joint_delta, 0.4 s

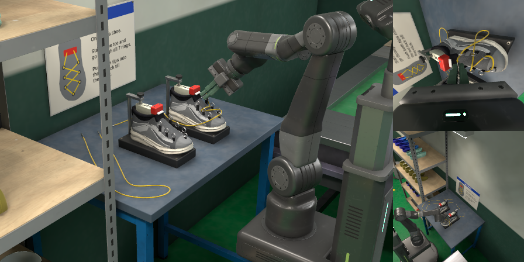R joints 20 -2 103 34 48 46, 446 -99 144, 65 20 -73, -74 -6 -67, 4. Torso joints 302. Base. Camera -530 1361 859, 51 -74 -44, -82 -58 3

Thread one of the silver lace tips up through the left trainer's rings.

R503499357390650513496 B500500500
